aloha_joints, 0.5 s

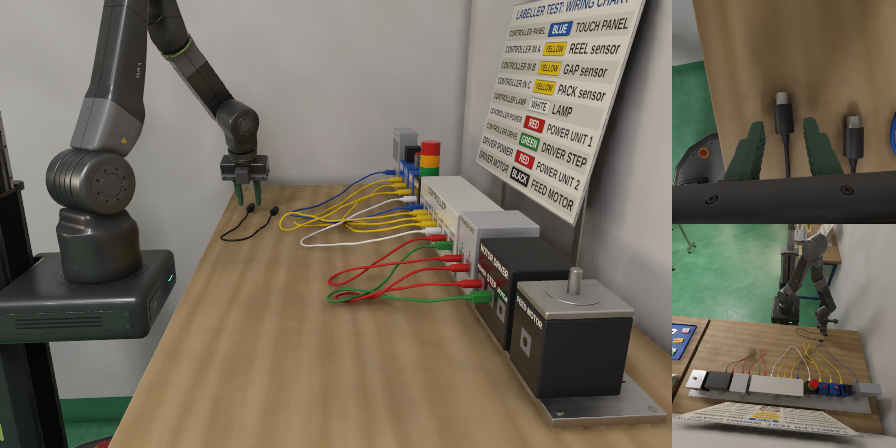R joints -54 29 109 23 26 -50, 321 323 884, 3 34 -94, 100 -10 0, 34. Torso joints 432. Base. Camera 455 -1025 1242, 6 95 -30, 100 -7 -1
[-0.942, 0.506, 1.907, 0.402, 0.457, -0.867, 0.31, 0.432, 0.000, 0.000, 0.000]

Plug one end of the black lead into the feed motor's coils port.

[-0.951, 0.560, 1.896, 0.437, 0.415, -0.897, 0.31, 0.432, 0.000, 0.000, 0.000]
